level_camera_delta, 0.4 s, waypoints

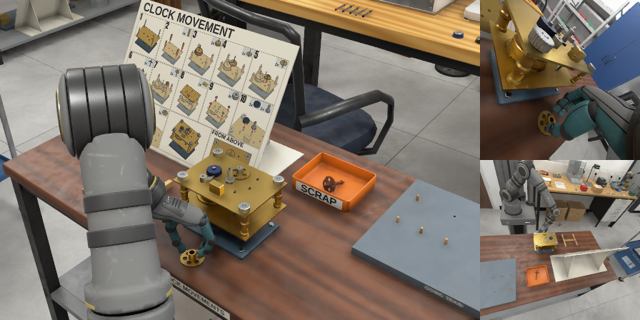R -86 675 712, 6 100 -1, 99 -7 -16, 21, tips 13 23 104, 20 56 105, 6 57 106. Base. Camera 702, 0 57 82, 100 1 0

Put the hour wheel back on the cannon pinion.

R500510500500499500501t500500500i500500500m500500500 B500500500
